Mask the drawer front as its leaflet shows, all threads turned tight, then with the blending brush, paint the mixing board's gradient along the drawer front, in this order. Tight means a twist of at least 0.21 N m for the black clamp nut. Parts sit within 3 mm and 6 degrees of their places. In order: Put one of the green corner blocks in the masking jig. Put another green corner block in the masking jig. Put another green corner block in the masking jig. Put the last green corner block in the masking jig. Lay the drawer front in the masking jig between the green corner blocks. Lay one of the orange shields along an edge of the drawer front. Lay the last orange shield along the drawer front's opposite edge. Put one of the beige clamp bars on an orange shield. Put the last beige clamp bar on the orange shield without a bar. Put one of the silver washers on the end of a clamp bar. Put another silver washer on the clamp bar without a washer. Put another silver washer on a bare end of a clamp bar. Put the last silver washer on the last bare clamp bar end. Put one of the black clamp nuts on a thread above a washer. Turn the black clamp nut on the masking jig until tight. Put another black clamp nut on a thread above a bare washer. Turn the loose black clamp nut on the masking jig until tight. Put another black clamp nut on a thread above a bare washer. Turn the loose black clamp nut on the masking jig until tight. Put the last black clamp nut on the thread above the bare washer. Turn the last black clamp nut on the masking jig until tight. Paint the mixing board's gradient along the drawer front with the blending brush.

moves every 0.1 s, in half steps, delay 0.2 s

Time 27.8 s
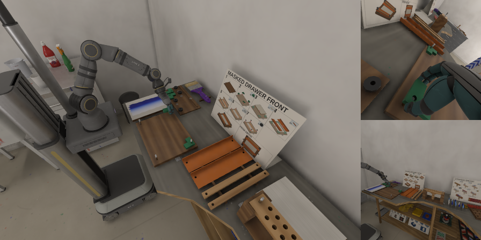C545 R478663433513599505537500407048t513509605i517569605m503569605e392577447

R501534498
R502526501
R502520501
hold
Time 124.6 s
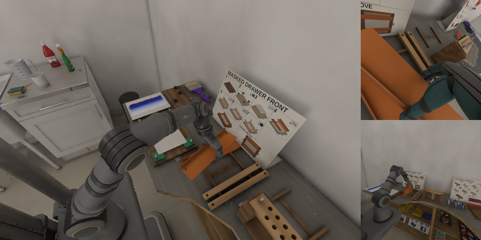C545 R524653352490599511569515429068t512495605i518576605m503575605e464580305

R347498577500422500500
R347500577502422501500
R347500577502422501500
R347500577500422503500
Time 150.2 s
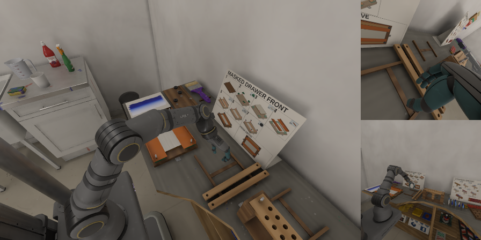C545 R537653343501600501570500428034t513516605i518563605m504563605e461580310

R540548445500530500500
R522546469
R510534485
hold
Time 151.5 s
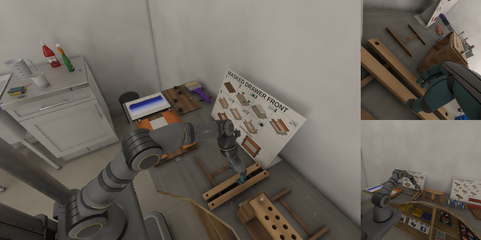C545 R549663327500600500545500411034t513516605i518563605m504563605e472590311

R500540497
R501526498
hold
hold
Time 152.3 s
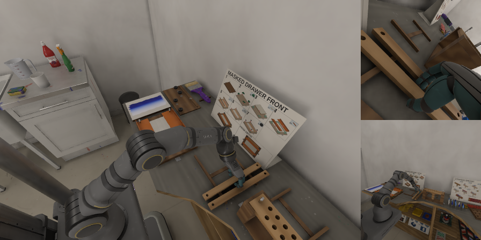C545 R549671327500600500546499411033t513516605i518563605m503560604e473592312

Rt500506500i500494500m500497501
Rm500496501
Rt500505500i500494500m500496500
Rt500505500i500494500m500501500
Rt500500499i500494500m500501500
Rt500503499i500498499m500499500
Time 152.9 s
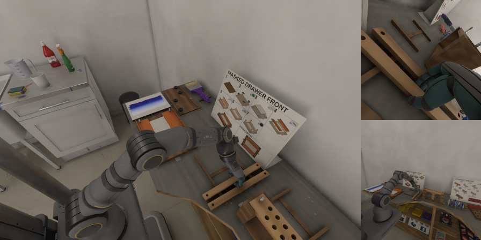C545 R549672327500600500546500411023t513521605i518557606m503556605e473592312

Rt501508498i500495498m500497500
Rt501514496i500493497m500496499
Rt501515496i499492497m500496499
hold
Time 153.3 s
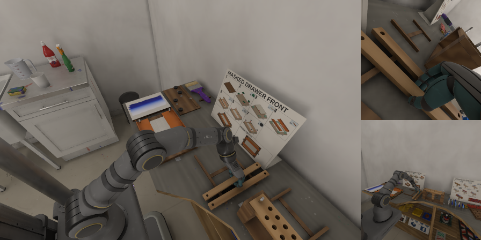C545 R549672327500600500546500411021t513522604i518555605m504555605e473592312

Rt501513497i499491498m500496499
hold
hold
hold
R498484499
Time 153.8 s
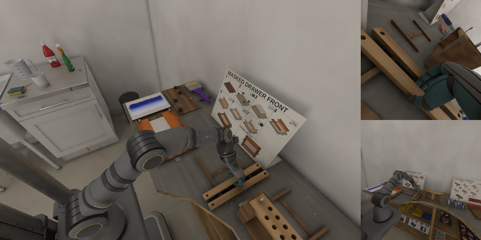C545 R549672327500600500546500411020t513523604i517555605m503555605e473592312

R500466500
R500444500
R500428500
R495418506500496500500
R488416518500488500500
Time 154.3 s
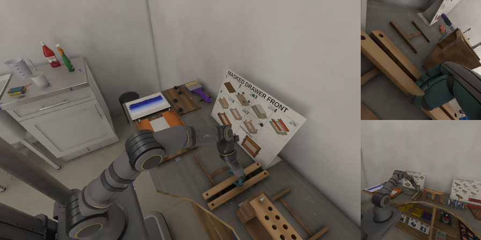C545 R549668327500600500546500411020t513523604i517555606m503555605e472591311

R465430549500472500500e461458491
R441450581500454500500e450452495
R420472610500438500500e443452500
R409486627500430500500e442456504
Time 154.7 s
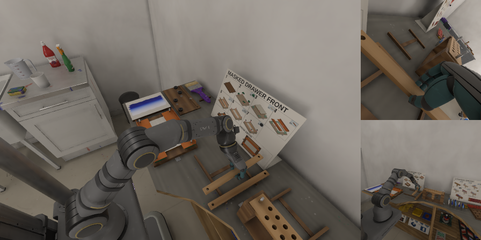C545 R547657329500600500550500413020t513523604i517555606m503555605e469586310

R404494633500426500500e445464507
R403498635500424500500e451472506
R401498636500422500500
R401500636500422500500
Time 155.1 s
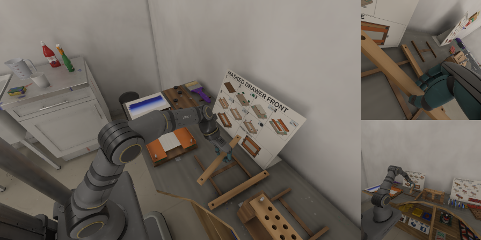C545 R535653346500600500576500435020t513523604i517555606m503555605e460579310

R401498636500422500500
R401498636500424500500
R401498636502424501500
R401500636502424501500
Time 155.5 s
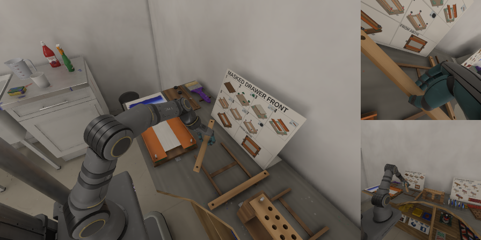C545 R520653367501600500595499470020t513523604i517555606m503555605e454576312

R403500635502424501500
R408500629500426500500
R416504615500434500500
R430512598502444501500
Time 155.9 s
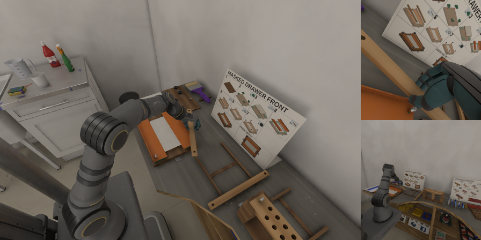C545 R505653387500600500600500509020t513523604i517555606m503555605e451577315

R450524568502460501500
R467530543502474501500
R485524521
hold
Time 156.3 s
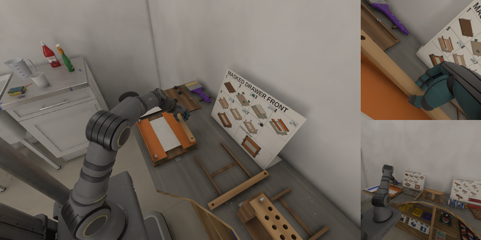C545 R493655403500600500592500539020t513523604i517555606m503555605e451580320

hold
hold
hold
hold
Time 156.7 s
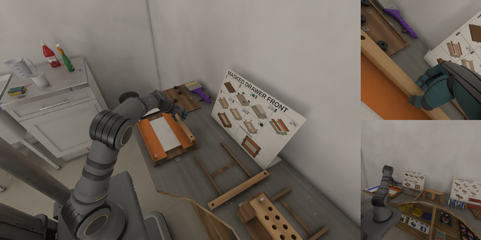C545 R491658406500600500590500545020t513523604i517555606m503555605e452581321

hold
hold
R503498497
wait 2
R501502498501500498500
R498506499501500496500
R498508499
R500508500
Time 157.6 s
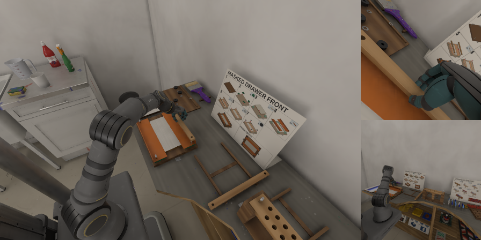C545 R492658406500600500590499544020t513523604i517555606m503555605e452581321

R501506498
R501506498
R501506498
R501506498
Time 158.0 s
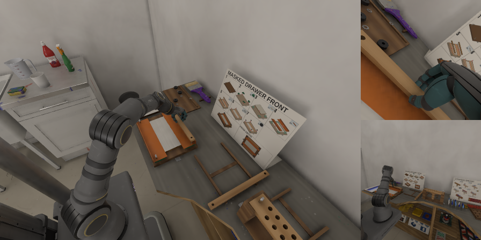C545 R491660406502600501590498544020t513523604i517555606m503555605e451581322

R501508498
R501510498
R501510498
R501510498t501512497i500491497m500495498
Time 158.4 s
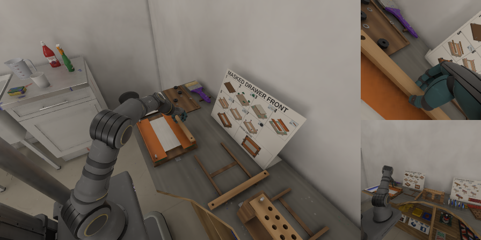C545 R491661406502600501590498544020t513523604i517555606m503555605e451581322

hold
R500504497
hold
hold
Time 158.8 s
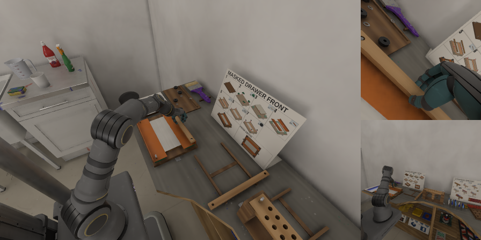C545 R491662406502600501590498544019t512523604i518554605m503555605e451582323

hold
Rt501510498i500493498m500497499
Rt500503499i500498499m500499499
Rt500499500i500501500m500501500
Rt500499500i500501500m500502500
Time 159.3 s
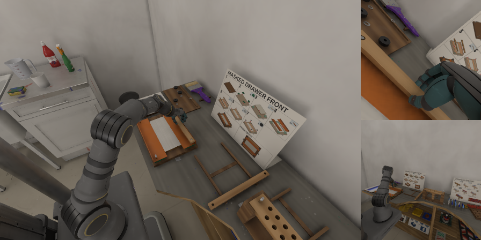C545 R491663406502600501590498544020t513522605i518554605m503555605e451582323

Rt500499500i500502500m500502500
Rt500498500i500502500m500503500
Rt500495500i500507500m500506500
hold
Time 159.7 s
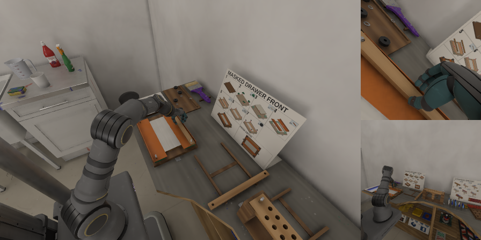C545 R491663406502600501590498544023t512521605i518556605m503557605e451582323

hold
hold
hold
hold
R501482498e506496492
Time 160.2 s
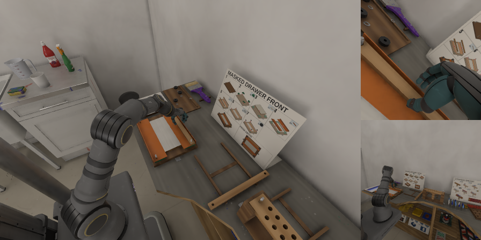C545 R491663406502600501590498544034t512516605i518563605m503563605e451582323

R505462494500504500500
R519446474500512500500
R536442449500526500500
R557456415500542500500
R578472386500556500500
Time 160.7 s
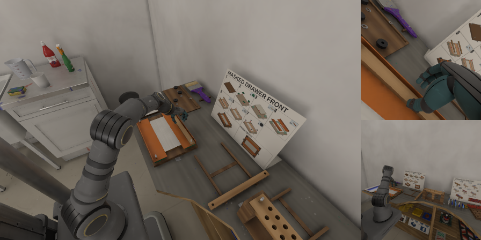C545 R492659406502600501590498543034t512516605i518563605m503563605e452581321

R593488364500568503500
R602494353500574503500
R604498347500576503500
R604500345499578502500
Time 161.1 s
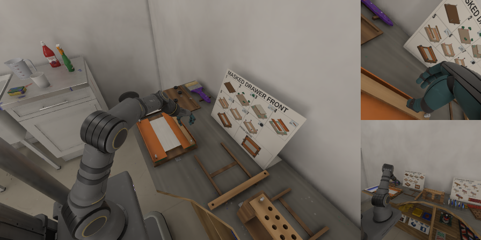C545 R502653392502600500598498520034t512516605i518563605m503563605e451576315

R607498344500578500500
R605500343499578502500
R607500344500578500500
R605500343499578502500e545518483
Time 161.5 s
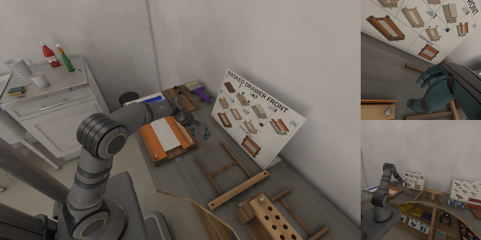C545 R518653369501600500598499480034t512516605i518563605m503563605e452575311

R604500345500578500500e552524483
R604498345500578500500
R603500349500574500500
R595504358500570500500
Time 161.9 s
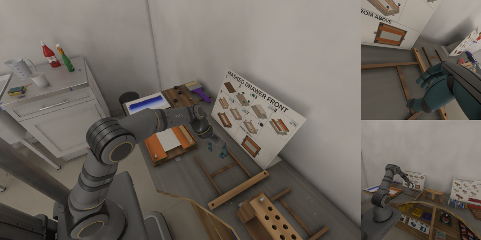C545 R534653346500600500582500443034t512516605i518563605m503563605e458577308

R580520380500558500500
R560538407500546500500
R540548442500530500500
R522548466
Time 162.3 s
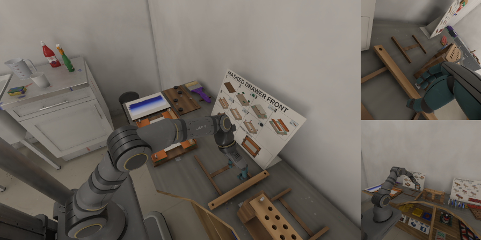C545 R548654325500600501555500417034t512516605i518563605m503563605e467583307

R511534486
hold
hold
hold
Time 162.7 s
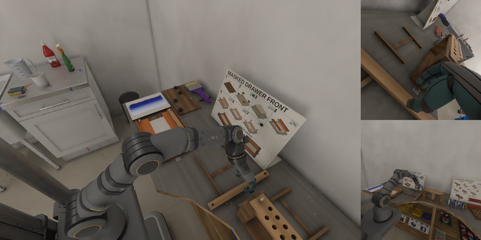C545 R553661317500600501544501410034t512516605i518563605m503563605e473588307

hold
hold
hold
R497500500
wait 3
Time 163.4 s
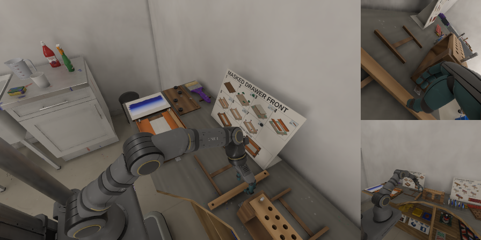C545 R554662317500600500544500410034t512516605i518563605m503563605e473589307

hold
R500514500
R500530500
R501546498
R501550498
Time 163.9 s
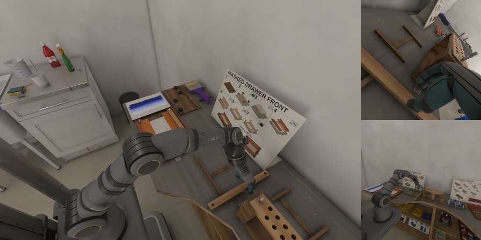C545 R553663317500600501544500410034t512516605i518563605m503563605e473589307

R501546498
R500538500
R500526500
hold
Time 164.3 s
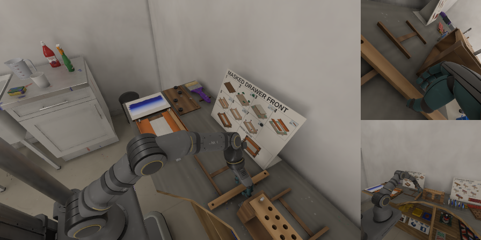C545 R553670317500600500544500410034t512516605i518563605m503563605e474591308

hold
hold
hold
Rt500504500i500497500m500498501
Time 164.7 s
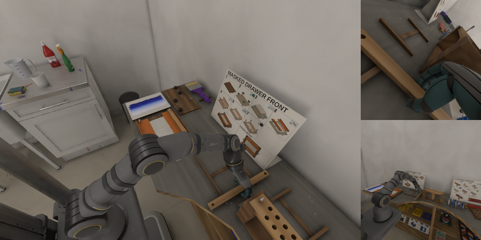C545 R553672317500600500544500410034t512516605i518563605m503563605e475592309

Rt500507500i500495500m500496501
Ri500495500m500495500
Rt500506500i500495500m500494500
Rt500505500i500495500m500494500
Rt500499500i500495500m500495500
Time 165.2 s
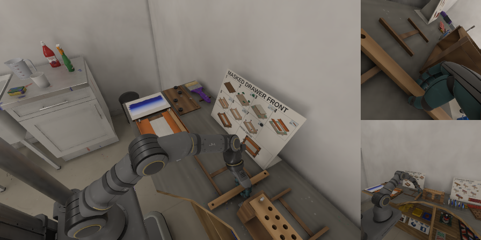C545 R553672317500600501544500410024t512522605i518558605m503559605e475592309

Rt500503499i500498499m500499499
Rt501509497i500496498m501498498
Rt502516495i499494497m501498498
Ri499493498m500496499
Ri499492498
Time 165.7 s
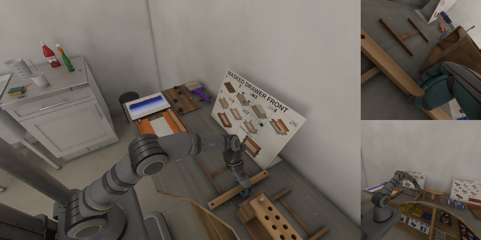C545 R553672317500600501544500410021t513522605i518556605m503556605e475592309

Rt501512497m500495498
Ri500491498
hold
hold
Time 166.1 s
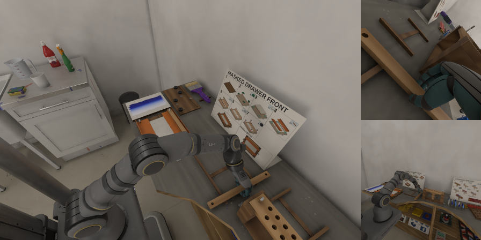C545 R553672317500600500544500410019t513525604i517556605m503556605e475592309

R501480498
R501460498
R500438500
R497426500
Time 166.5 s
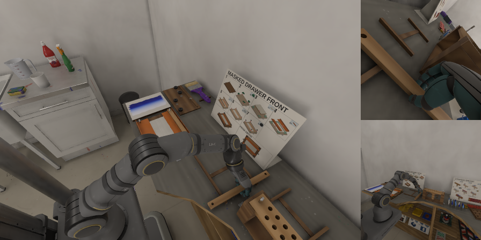C545 R553672317500600500544500410020t513524604i518556605m503556605e475592309

R489416507500496500500
R473414517500490500500
R440432539499474502500e441438483
R405454562499458502500
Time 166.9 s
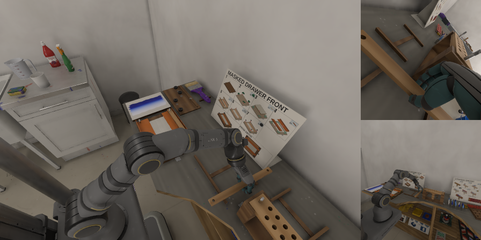C545 R553662318500600501544500410020t513524604i518556605m503556605e472589307

R373476582499444502500
R355488596500436500500
R342496601500432500500
R338498603502432501500
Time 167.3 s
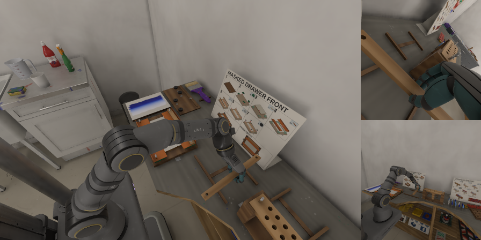C545 R542654325500600500559500419020t513524604i518556605m503556605e462579305

R338500603500432503500
R338500603500430503500
R340500604499430502500
R340500604499430502500
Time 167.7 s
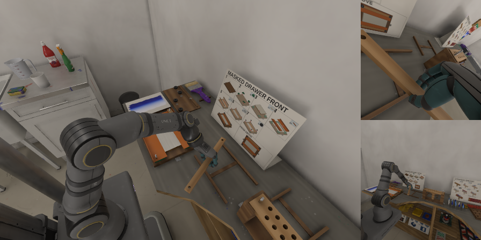C545 R518653340500600500583500445020t513524604i518556605m503556605e447570302

R340500604499430502500
R340500604500430503500
R340500604500430503500
R341500603500432503500
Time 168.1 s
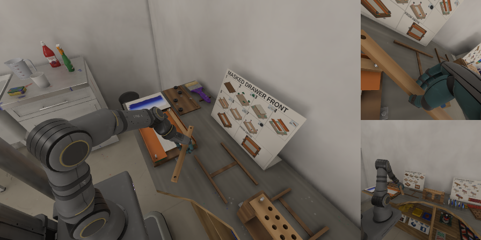C545 R494653356500600500598500478019t513524604i518556605m503556605e436566299

R345500601502432501500
R352500596502436501500
R369506584502442501500
R391516571500452503500
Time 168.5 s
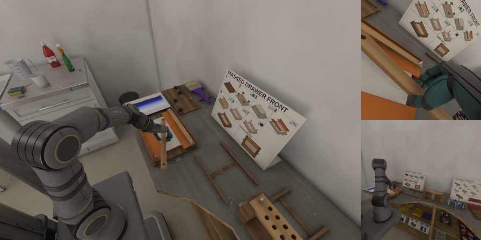C545 R470653371500600499599500514019t513524604i518556605m503556605e432566299

R424528549500466503500
R452534530
R477528515502490501500
R491516505
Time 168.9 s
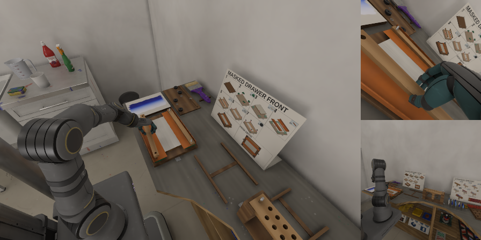C545 R452655383500600499592501540019t513524604i518556605m503556605e432567303

hold
Rt500513496m500496499
hold
hold
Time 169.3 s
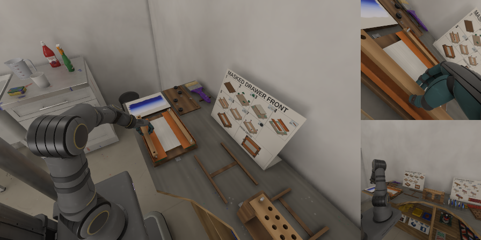C545 R448659385499600500590501544019t513524604i518556605m503556605e433568306

hold
hold
R504498498
hold
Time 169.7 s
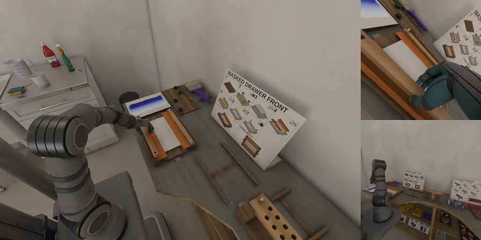C545 R448659385499600500590501544019t512524604i518556605m503556605e433568306

hold
hold
R501504498501500498500
R501508498504502498500
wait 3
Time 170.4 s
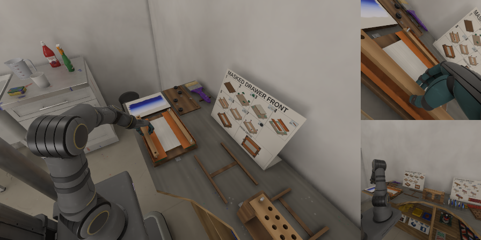C545 R449659385500600500590500544019t512524604i518556605m503556605e433568306

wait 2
R503500500
R503502500
R503504500
R501504498
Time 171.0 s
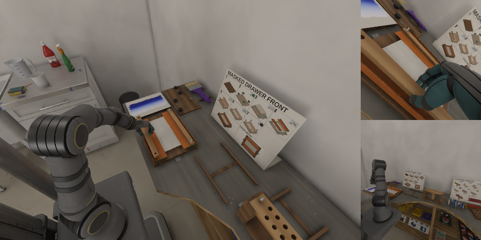C545 R449660385500600502590499543019t512524604i518556605m503556605e433568306

R501504498
R501506498
R501508498t502512497
R501510498
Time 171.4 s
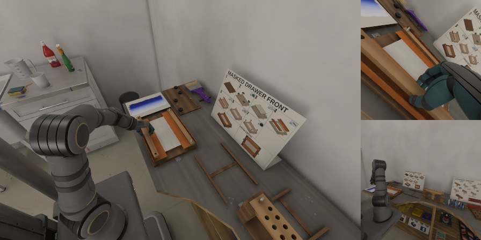C545 R449661385500600502590499543019t512524604i518556605m503556605e433568307

R501512498
R501512498
hold
hold
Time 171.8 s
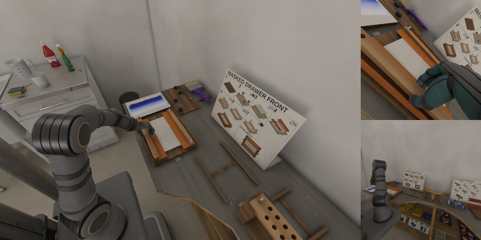C545 R449662385500600502590499543020t512524604i518556605m503556605e433568308

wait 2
Rt501506498i500496499m500498499
Rt499500500i500499500m500499500
Rt500499500i500501500m500501500
Rt500498500i500502500m500502500
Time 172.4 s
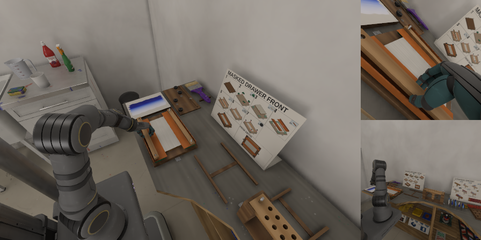C545 R449663385500600502590499543020t512524604i518556605m503556605e434569308

Rt500498500i500502500m500503500
Rt500497500i500503500m500503500
Rt500493500i500504500m500504500
Rt500492500i500504500
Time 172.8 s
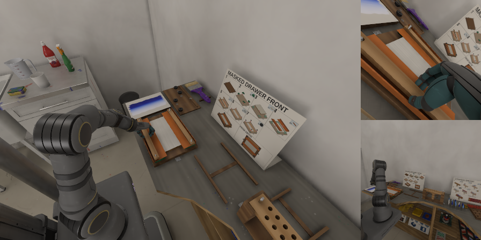C545 R449663385500600502590499543023t512522604i518558605m503558605e434569308

Rt500492501
Rt500497500
R503492500t501500500
R503480500t500502500
